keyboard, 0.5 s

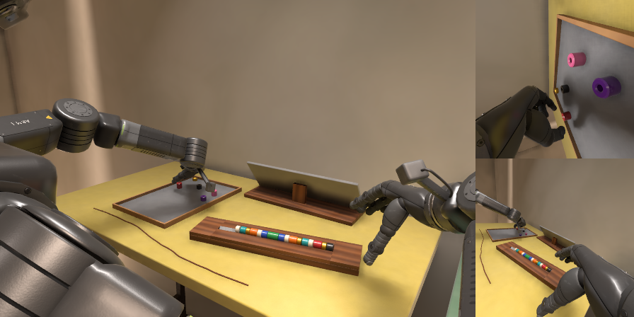R 212 272 534, -46 81 36, 12 -35 93, 96, tips 15 -12 123, 21 106 124, 4 106 125, -13 107 122, -28 104 102. L -186 367 1078, -67 60 43, -54 0 -84, 22, tips 15 -21 124, 15 -73 125, 6 -44 74, -10 -41 66, -21 -39 59. Base. Camera 407, 0 27 96, 100 0 0

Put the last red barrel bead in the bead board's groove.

L> f14 s1 x5 thumb 0 -4 0 index 0 4 0
